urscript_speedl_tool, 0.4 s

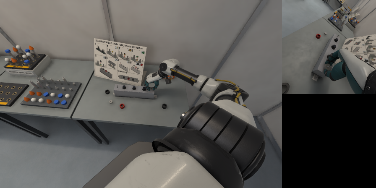R 72 626 521, 1 100 0, -99 1 11, 17, tips 15 30 124, 24 62 126, 7 62 125, -10 40 59, -21 40 53. Base. Head -41 53. Camera 1539, 0 80 60, 100 0 0

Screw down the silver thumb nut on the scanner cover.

speedl(in_tool([0.001, 0.001, 0.000, -0.01, 0.01, 1.19]), a=5)
rq_move(249)
set_thumb([0.000, 0.000, 0.000])
set_index([0.000, 0.000, 0.000])
set_middle([0.000, 0.000, 0.000])
set_ring([0.000, 0.000, 0.000])
set_little([-0.001, 0.003, -0.003])
set_base([0.000, 0.000, 0.000])
set_head([0.00, 0.00])
